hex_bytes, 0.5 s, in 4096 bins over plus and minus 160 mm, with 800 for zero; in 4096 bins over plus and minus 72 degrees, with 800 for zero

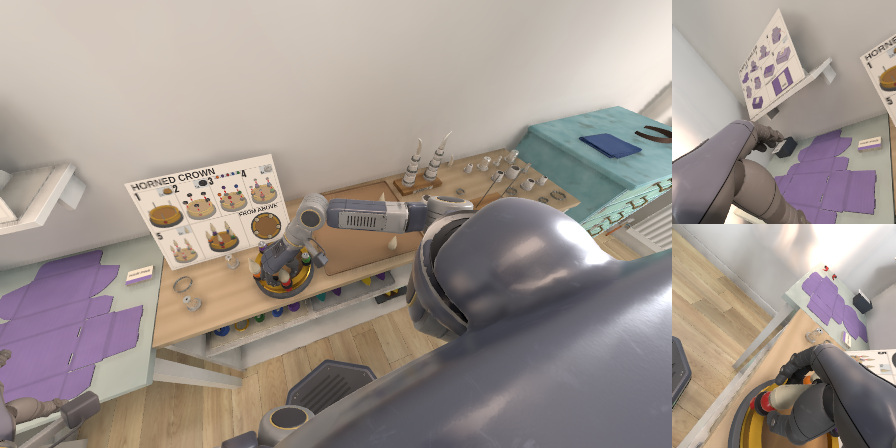R -145 588 275, 1 100 1, -90 1 -43, 31, tips 15 23 124, 24 70 125, 6 70 125, -10 40 65, -22 39 58. L -484 433 22, -46 82 33, 66 57 -49, 96, tips 15 12 123, 21 -106 124, 4 -106 125, -13 -107 122, -28 -104 102. Base. Head -37 52. Camera 696, 0 78 62, 100 0 0

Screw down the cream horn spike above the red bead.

7F480E7F47FC7FA1D6ADC8008008008008008008008008008008008008047FE80D800800800800800800000800800800800800800800800800800800800800800800800800800800800
